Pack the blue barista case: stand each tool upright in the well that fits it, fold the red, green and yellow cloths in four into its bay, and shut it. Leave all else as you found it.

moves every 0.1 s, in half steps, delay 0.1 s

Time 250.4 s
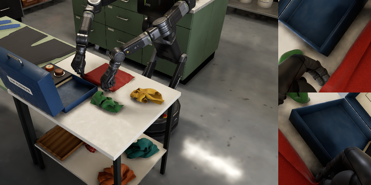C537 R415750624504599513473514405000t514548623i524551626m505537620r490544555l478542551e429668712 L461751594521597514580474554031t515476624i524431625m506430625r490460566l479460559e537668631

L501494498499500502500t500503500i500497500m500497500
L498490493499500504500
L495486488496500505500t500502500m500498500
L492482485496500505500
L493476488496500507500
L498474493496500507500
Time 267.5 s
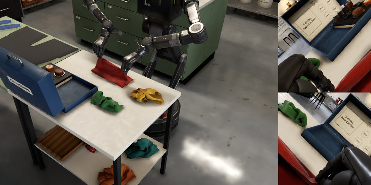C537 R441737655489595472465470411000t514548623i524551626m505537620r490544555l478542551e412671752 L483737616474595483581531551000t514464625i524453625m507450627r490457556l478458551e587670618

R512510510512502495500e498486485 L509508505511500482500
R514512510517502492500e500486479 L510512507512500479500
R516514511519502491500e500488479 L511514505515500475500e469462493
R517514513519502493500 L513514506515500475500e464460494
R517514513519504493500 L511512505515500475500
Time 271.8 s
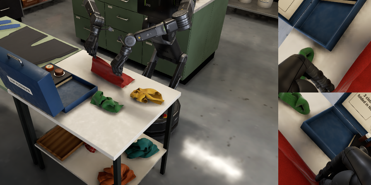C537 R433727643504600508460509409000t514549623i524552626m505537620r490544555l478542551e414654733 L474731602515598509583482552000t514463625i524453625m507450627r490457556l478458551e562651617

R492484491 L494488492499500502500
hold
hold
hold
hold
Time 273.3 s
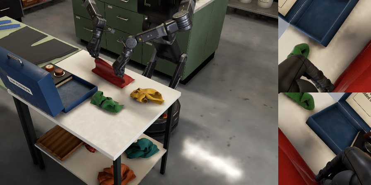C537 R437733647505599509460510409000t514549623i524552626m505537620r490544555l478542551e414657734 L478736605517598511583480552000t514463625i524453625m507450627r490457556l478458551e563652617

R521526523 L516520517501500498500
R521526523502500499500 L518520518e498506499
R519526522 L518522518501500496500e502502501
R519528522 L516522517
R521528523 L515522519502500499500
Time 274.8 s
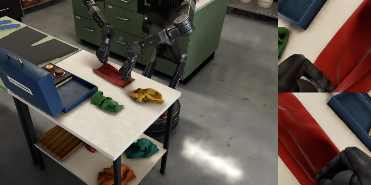C537 R449751660506599513460514409000t514549623i524552626m505538620r490544555l478542551e415667737 L487751616522597514582475551000t514463625i524453625m507450627r490457556l478458551e566658617

Rt503518491i496484493m500499499
R501498502t504524487i494481491m499496497 L501498502
R503498505t503522488i493482492m499496498 L503500503
R506500508t501514493i493488495m500499500 L505500506
R509500511t501513494m500499500 L507502506
R511500512 L507502506
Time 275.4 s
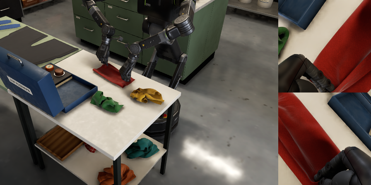C537 R449752661506599513460514409000t516549623i527550626m505539621r490544555l478542551e415667737 L488751616521597514582474551000t514463625i524453625m507450627r490457556l478458551e566658617

R511500512 L507504506
R510500509 L506502508
R506500508 L504502507
R505500506
hold
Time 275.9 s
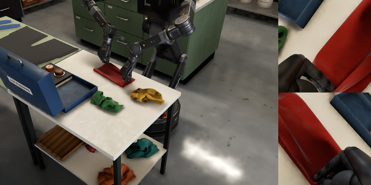C537 R451752663506599513460514409000t516549623i527550626m505538620r490544555l478542551e415668738 L489752618521597514582475552000t514463625i524453625m507450627r490457556l478458551e566659617

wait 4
L504500501
hold
hold
hold
R501498502i493489495r500500501 Lt507458477
Rt501505497i495495498m501507502r500498502l500499501 L503498503498500501500t505469485i496510495m498513490r500501502l500501501
Rt500488501i498507500m501519505r500496504l501498505 Lt503492496i500493500m500495497r500502506l501501503
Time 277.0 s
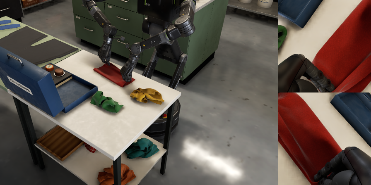C537 R452752664506599513460514409000t515549623i526550626m505538620r490544556l478542551e415668738 L489753618522597514582474551000t513463625i524453625m507450627r490457556l478458551e567659617

R501498504t500477502i499511499m500528506r500499506l501497506 L505498504499500504500t501509500i501483502m500483499l501502507
Rt500473503i500517500m501524505r500499505l501498506 Lt501514500i499481500m499483500r500501507l501502506
R503498503t498475503i498514498m501522504 L503498503499500504500t500516501i499484499m499486500
Rt499492501i499507500r500500502 Lt500507500i499494499m500495500r500501503l500500502
Rt500499500i499501500m500504501r500500502l500500502 L503498503498500501500t500501500
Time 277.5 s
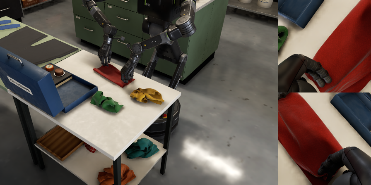C537 R452752664506599513460514409026t515525624i524568625m506565625r490540563l479539558e415668738 L489753618519597512582477552027t515474624i524433625m506432625r490459565l479461558e568659617

R501498502t500503500r500500502 L501498502498500501500m500501500r500500501l500500501
Ri500498500m500499500r500500502 L503498503497500503500m500501500
Rt500501500
hold
R502498501
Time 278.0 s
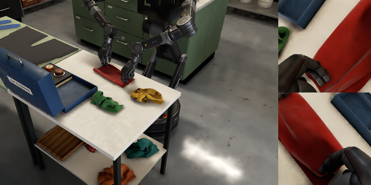C537 R452752664506599513460514409028t515525625i524568625m506568625r490540566l479539560e415669738 L490753619517598511583480552029t515475624i524431625m506431625r490460566l479461559e569660617

hold
hold
R501490502498496499500t500495500i500506500m500506500 L499490502499502502500t500506500i500494500m500494500
R503482505496492501500t500494500 L501480504499504504500
R501470504493490502500 L500470506496506505500e509478496
R501464504491486504500 L500464506496508507500
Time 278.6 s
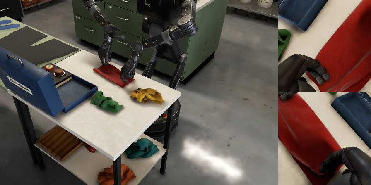C537 R452750665505599511463512408038t515521625i524574625m506573625r490541566l479539560e414668740 L489750619516598510584481551039t515480624i524426625m506426625r490460566l479461559e570659616

R498464506491482504500 L496462507495510509500
R498470508493480502500 L491468508495512509500
R494474505496478501500e490472520 L485470508496516507500
R493476504496476501500e491468518 L481472507498518508500
R491478504496474501500e492472521 L482474505498518508500
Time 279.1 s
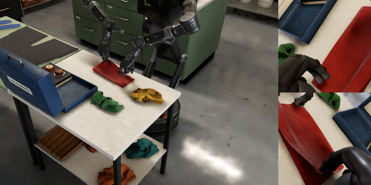C537 R451743665502600505479506402040t515519624i524574625m506574625r490541566l479539560e412663745 L487742620510599504590489542040t515481624i524425625m506426625r490460566l479461559e573655616

R492480506496474499500 L481476507498520508500
R493480504496474499500 L481474507498520508500
R491480504496474501500 L481474507498518508500
R491478504496474501500 L481474507498518508500
R492478506496476501500 L481474507498518508500
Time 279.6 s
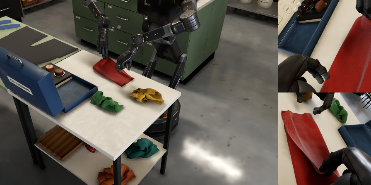C537 R448738666500600502503502400040t515519624i524574625m506574625r490541566l479539560e410656750 L481736622504600501596496526040t515481624i524425625m506426625r490460566l479461559e572651616

R494482505498480499500 L486480506498516506500
R497488503498486499500 L490484505499512504500
R499492502500492500500
hold
hold
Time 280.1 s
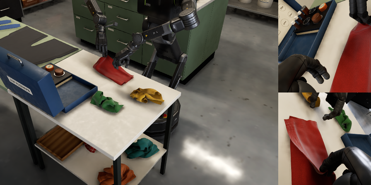C537 R447735667500600500516500401040t515519624i524574625m506574625r490541566l479539560e409651752 L478733623500600500599500516040t515481624i524425625m506426625r490460566l479461559e571648616

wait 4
R504498501
hold
hold
R502498501
hold
R501500502500502500500
R503506505500506500500
R504512509500512500500
R502518513498518499500
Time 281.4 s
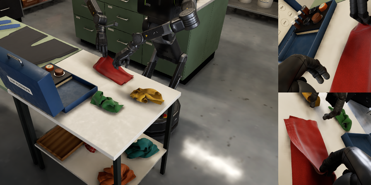C537 R447736667500600501514501401040t515519624i524574625m506574625r490541566l479539560e410652752 L478733623500600500599500516040t515481624i524425625m506425625r490460566l479461559e571648616

R504522516498520499500
R504524516499522502500
R504524514499522502500
R504524514500522500500
R504524516500520500500
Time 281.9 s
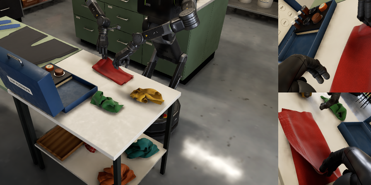C537 R448741670500600500497500400040t515519624i524574625m506574625r490541566l479539560e410660756 L478733623500600500599500516040t515481624i524425625m506425625r490460566l479461559e571648616

R508522517500518500500e504522501
R509522519500516500500
R510520517500514500500
R509520519500512500500
R509520519500512500500
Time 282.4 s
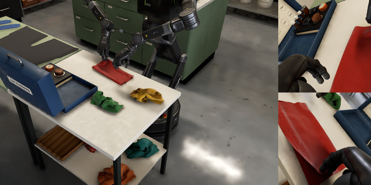C537 R449748674501600500481500402040t515519624i524574625m506574625r490541566l479539560e411667757 L478733623500600500599500516040t515481624i524425625m506425625r490460566l479461559e571648616

R510518517499510502500
R509512513499508502500
R506506508
R503502505500502500500
hold
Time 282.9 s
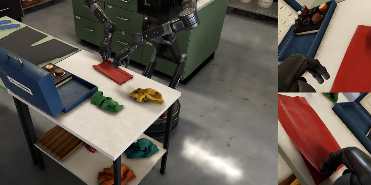C537 R451752678500600500473500404040t515519624i524574625m506574625r490541566l479539560e412671759 L478733623500600500599500516040t515481624i524425625m506426625r490460566l479461559e571648616

hold
hold
Ri497516500m498493500
Ri497511501
Ri497508501
Ri499504501
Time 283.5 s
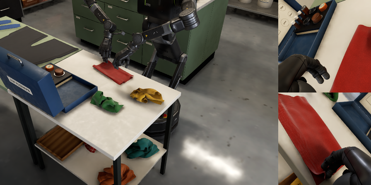C537 R451752678500600500473500404043t515519624i522586626m504569625r490541566l479539560e412671759 L478733623500600500599500516040t515481624i524425625m506425625r490460566l479461559e571648616

Ri500505500
Ri500506500
Ri500506500
Ri500505500
Ri500506499
Ri500507499
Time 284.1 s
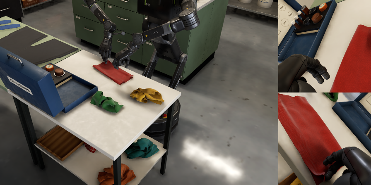C537 R451752678500600500473500404047t515519624i521596627m504567625r490541566l479539560e412671759 L478733623500600500599500516040t515481624i524425625m506425625r490460566l479461559e571648616

Ri500506498
hold
hold
hold
L502496501
Re497502497 Le500500500
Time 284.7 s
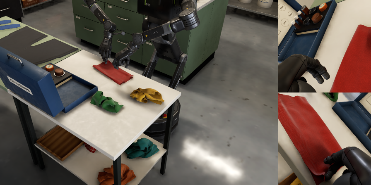C537 R451752678500600500473500404049t515519624i520599626m504567625r490541566l479539560e412671759 L478733623500600500599500516040t515481624i524425625m506426625r490460566l479461559e571648616

R502496501
Re496510501 Le503508497
R501494498500500500500e495512503 Le505508497
Re493518502 Le505514497
R500494500e493516504 Le507512496
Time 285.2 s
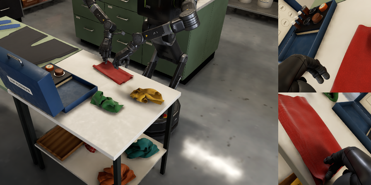C537 R451752678501600500473500404049t515519624i520599626m504567625r490541566l479539560e411673759 L478733623500600500599500516040t515481624i524425625m506425625r490460566l479461559e572650615

R501496502e493520504 L501496502e507514496
Re493522504 L502494501e507516496
R502496501e491522504 Le507518496
Re491524504 Le508520494
Re491526502 Le508522494
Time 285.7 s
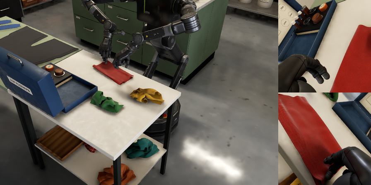C537 R451752678501600500473500404049t515519624i520599626m504567625r490541566l479539560e409678760 L478732623500600500599500516040t515481624i524425625m506425625r490460566l479461559e574654614

Re491526502 Le508522494
Re491526502 Le508522494
Re491526502 Le508524494
Re492526500 Le506524493
Re490526499 Le506524493
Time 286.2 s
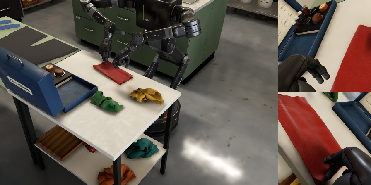C537 R451752678500600500473500404049t515519624i520599626m504567625r490541566l479539560e406685760 L478732623500600500599500516040t515481624i524425625m506425625r490460566l479461559e576660613

Re490528497 Le506526493
Re490530497 Le506528493
R502498501e491528495 Le504526493
Re493524496 L501498502e504522495
R502500501e493520496 L502500501e502520494
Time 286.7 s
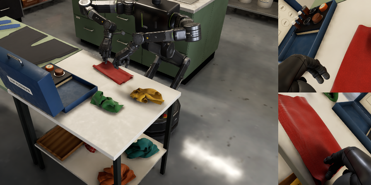C537 R451752678500600500473500404049t515519624i520599626m504567625r490541566l479539560e404692760 L478732623500600500599500516040t515481624i524425625m506425625r490460566l479461559e578666611

Re495516496 Le501516496
L502502501
R502500501e497510497 Le499510498
hold
hold
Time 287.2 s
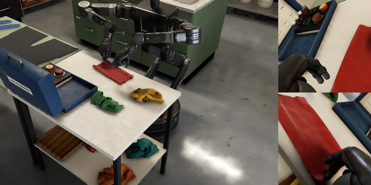C537 R451752678500600500473500404049t515519624i520599626m504567625r490541566l479539560e403695760 L478732622500600500599500516040t515481624i524425625m506425625r490460566l479461559e578669610

hold
hold
hold
hold
R499492502500498500500 L504500501500504500500
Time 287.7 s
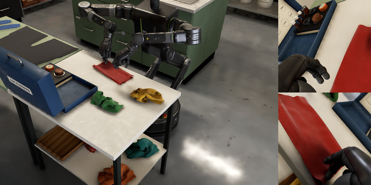C537 R451752678500600500473500404049t515519624i520599626m504567625r490541566l479539560e402696759 L478732623500600500599500516040t515481624i524425625m506425625r490460566l479461559e578670610

R499484502500496500500 L506500502500508500500
R499476504500494500500 L508502502499510502500
R499470504500492500500 L510502503499512502500
R497466503500490500500 L512504503500516500500
R497466503500490500500 L512502503500516500500
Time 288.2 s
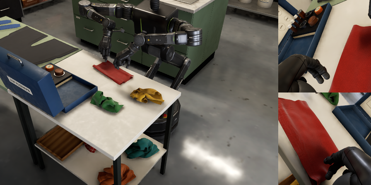C537 R450747678501600500478500402049t515519624i520599626m504567625r490541566l479539560e403694762 L479733623499600499600501508040t515481624i524425625m506425625r490460566l479461559e580672610

R496468505500490500500 L510502503500516500500
R496468505500490500500 L510502503500516500500
R497472503500492500500 L510502503502512501500
R499480502 L508502500502508501500
R501490502500498500500 L504500501500504500500
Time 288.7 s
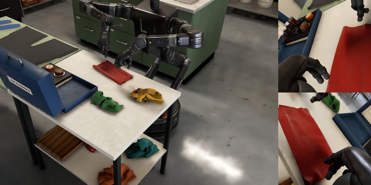C537 R449740679500600500486500401049t515519624i520599626m504567625r490541566l479539560e403691766 L482734623499600500600501495040t515481624i524425625m506425625r490460566l479461559e582675609

R501496502
L501498502
hold
hold
R502496486500492500500t500501500i503500499m502506500 L506500502500506500500t500498500m500501500
R503492470501486498500i503494499 L508502502500514500500t501493500i500503500m500503500r500500498l500500499
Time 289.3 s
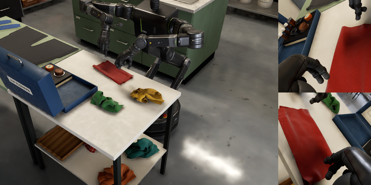C537 R449739679501600500486500401049t515519624i520599626m504567625r490541566l479539560e403691767 L482734623500600500600500494040t515481624i524425625m506425625r490460566l479461559e583675609

R504488451501478496500 L512504503501522502500t500498500i500501500m500501500r500500499l501500500
R506486437501472496500i501496498 L515504504501528502500t500502500r500500501
R507484431500468494500i501493499e498488443 L517506505501530502500r500500501l500500501
R507482431500466494500i500489500 L517506507499530502500
R506482431500466494500i500488500 L517506507499530502500
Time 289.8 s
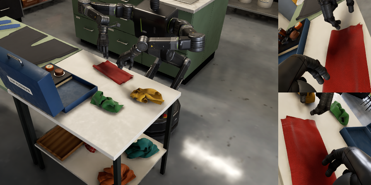C537 R450737667504600502507501400047t515520624i524590625m506573625r490541566l479539560e402689756 L484735624499600501597502474038t515479624i524427625m506427625r490460566l479461560e585680608

R506484431500468494500i500488500 L515504506501532502500
R504484430500468494500t500504500i500501500m500498500l500500499 L515506506501532502500e499516498
R506484431499468496500t501513498i499499500m500494499r500500498l500501498 L515506506501530502500
R511490432499470496500t500500499i500499500m500501500r500500501l501500500 L515506506499526502500
R518498437499474496500t500495500i500494500r500500501 L512508508500522500500
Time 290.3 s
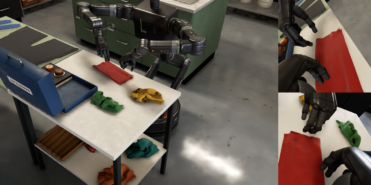C537 R451733649508600504535501406035t515525624i523579626m506571625r490541565l478539559e404689739 L488737626497600502586504449038t515480624i524427625m506427625r490460566l479461560e586685608

R528510439501478496500l500500501 L508510507500516500500
R536516440501482496500t500497501e527510422 L505512506502512501500
R541520439501484498500 L505514506502508501500
R540520441501484498500 L505512506500508500500
R542520441501484496500 L504514507500508500500
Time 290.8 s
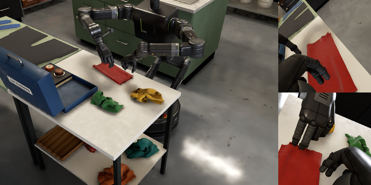C537 R458735632511599507553501415038t515520624i523574625m506573625r490540566l478539560e410692720 L490740627497600503578505438039t515480624i524427625m506427625r490460566l479461560e586688607

R540520443501486496500 L502512507499508502500
R540520441501486496500 L502512507501508502500
R540518443501486498500 L505512506502508501500
R532516453501486498500e546510442 L503510505500506500500
R524512467501490498500 L501506504500504500500
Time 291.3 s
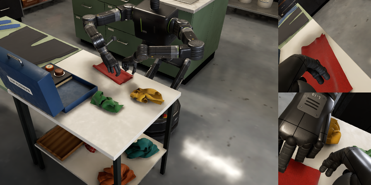C537 R469741617513599511564500423038t515520625i523573625m506574625r490541566l478539560e421698702 L491744628496600504573506432039t515480624i524427625m506427625r490460566l479461560e585691607

R511504484 L501502504
hold
hold
hold
hold
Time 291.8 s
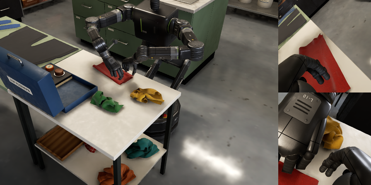C537 R472743612513598512567500426038t515520625i523574625m506574625r490541566l478539560e425698697 L491745628496600504572506431039t515480624i524427625m506427625r490460566l479461560e585692607

hold
L499498502
R497498503
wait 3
R499500504 L497500503
R499504504 L497504503
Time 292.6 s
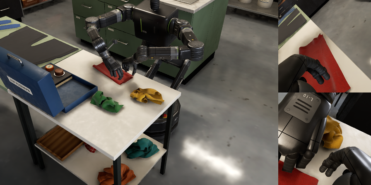C537 R472743612513598512567500426038t515520625i523574625m506574625r490541566l478539560e425698697 L491745628496600504572506431039t515480624i524427625m506427625r490460566l479461560e585692607

R501512504500498500500 L498508506
R501516504 L498512506
R501516504500498500500 L498512506
R501516504 L496512505
R501516504500498500500 L498512506
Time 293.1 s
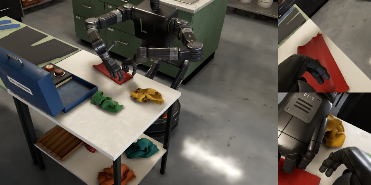C537 R472746613513598512568500427038t515520625i523574625m506574625r490541566l478539560e425700697 L490748629496600504572506431039t515480624i524427625m506427625r490460566l479461560e584693607

R500516506 L498514506
R501516504 L498512506
R501516504500498500500 L496512505
R501516504 L496512505
R501516504 L498512506e492500500
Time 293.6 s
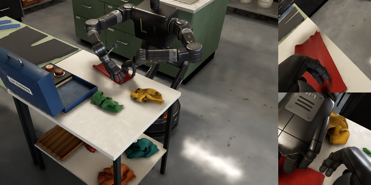C537 R472751613513598513569500428038t515520625i523574625m506574625r490541566l478539560e425703697 L490752630496600504572506431039t515480624i524427625m506427625r490460566l479461560e583695607

R501512504 L498510506
R501508504498498499500 L498506506
hold
R499500504500500500500
hold
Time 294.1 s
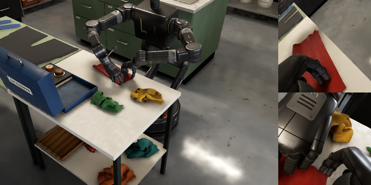C537 R472754613513598512570500429038t515520625i523574625m506573625r490541566l478539560e425705698 L489754630496600504572506431039t515480624i524427625m506427625r490460566l479461560e582695607

Lt500499500
hold
Lt500499501
R499502504 L499502504
R496502505 Lt500499501
R496504507m500499501 L497504503t500498500
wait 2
